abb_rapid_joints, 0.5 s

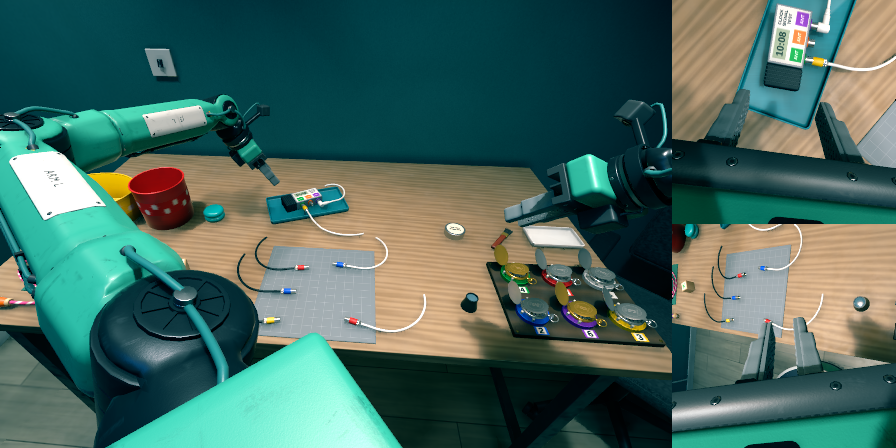R joints 73 -7 -50 83 -101 88 19, 527 241 297, -12 66 -74, 84 -33 -43, 18. L joints 71 108 -83 79 -63 58 -43, 382 824 129, 47 -5 -88, -11 -99 0, 63. Torso joints 559. Camera 101 76 582, 43 65 -63, 83 -55 0
T_ROB_R: MoveAbsJ [72.7,-7.3,-49.5,83.2,-100.8,87.9,19.2], vmax, fine, tool0;
T_ROB_R: g_MoveTo 18.5;
T_ROB_L: MoveAbsJ [71.2,107.9,-83.0,79.1,-63.3,58.0,-42.6], vmax, fine, tool0;
T_ROB_L: g_MoveTo 63.2;
Set_torso [559.4];

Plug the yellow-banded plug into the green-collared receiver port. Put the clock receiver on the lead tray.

Stop;
